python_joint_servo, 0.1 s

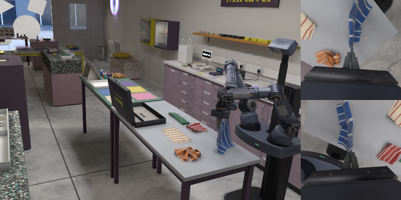R joints 1 21 39 108 -30 72 20, 366 -78 1046, 0 0 -100, 53 -85 0, 2. L joints -13 45 24 69 -34 82 -104, 529 31 1045, 0 -1 -100, -58 82 -1, 2. Torso joints 518. Base. Camera 1730 1428 1774, -42 -86 -30, -90 43 4
right.servo_j([0.015, 0.359, 0.689, 1.882, -0.527, 1.254, 0.350])
right.gripper.move(0.002)
left.servo_j([-0.225, 0.781, 0.414, 1.209, -0.587, 1.425, -1.815])
left.gripper.move(0.002)
torso.move(0.518)
base.move(0.000, 0.000, 0.000)

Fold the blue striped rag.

right.servo_j([0.042, 0.330, 0.725, 1.860, -0.505, 1.302, 0.190])
right.gripper.move(0.000)
left.servo_j([-0.204, 0.707, 0.427, 1.268, -0.570, 1.440, -1.716])
left.gripper.move(0.000)
torso.move(0.517)
